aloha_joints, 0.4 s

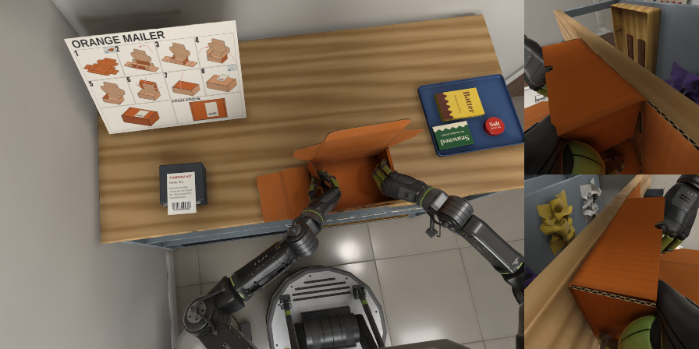R joints 22 41 -36 112 -138 43 120, 520 -145 30, 78 -8 -61, 9 100 -2, 6, tips 17 39 123, 21 60 125, 4 61 125, -13 62 121, -27 64 109. L joints 34 37 -59 114 14 -43 -42, 518 62 38, 89 8 -45, -2 99 15, 0, tips 17 -40 123, 22 -53 126, 2 -49 124, -12 -48 119, -27 -47 109. Torso joints 438. Base. Camera 309 257 1026, 24 -4 -97, -13 -99 1
[0.599, 0.638, -1.022, 1.981, 0.250, -0.746, -0.737, 0.00, 0.017, -0.040, 0.123, 0.022, -0.053, 0.126, 0.002, -0.049, 0.124, -0.012, -0.048, 0.119, -0.027, -0.047, 0.109, 0.381, 0.716, -0.624, 1.962, -2.411, 0.748, 2.096, 0.06, 0.017, 0.039, 0.123, 0.021, 0.060, 0.125, 0.004, 0.061, 0.125, -0.013, 0.062, 0.121, -0.027, 0.064, 0.109, 0.438, 0.000, 0.000, 0.000]

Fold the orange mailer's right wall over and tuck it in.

[0.578, 0.654, -1.015, 1.993, 0.205, -0.706, -0.743, 0.00, 0.018, -0.050, 0.120, 0.021, -0.046, 0.124, 0.003, -0.047, 0.123, -0.012, -0.049, 0.119, -0.027, -0.048, 0.109, 0.396, 0.732, -0.653, 1.918, -2.343, 0.699, 2.029, 0.00, 0.018, 0.065, 0.110, 0.020, 0.047, 0.120, 0.005, 0.054, 0.122, -0.012, 0.059, 0.120, -0.027, 0.063, 0.109, 0.437, 0.000, 0.000, 0.000]
